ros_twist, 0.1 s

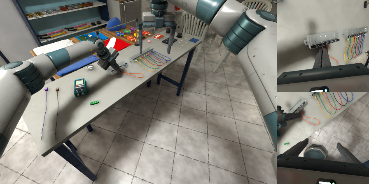R 733 -100 230, 0 0 -100, 0 -100 0, 128. L 852 107 25, 34 -35 -87, 62 -62 49, 4. Camera 139 -2 537, 70 -2 -71, -3 -100 0

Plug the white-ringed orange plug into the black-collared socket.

right_twist: {linear: {x: 0.000, y: 0.000, z: 0.000}, angular: {x: 0.00, y: 0.00, z: 0.00}}
right_gripper: {position: 0.128}
left_twist: {linear: {x: 0.022, y: 0.023, z: -0.002}, angular: {x: 0.00, y: 0.00, z: 0.00}}
left_gripper: {position: 0.000}
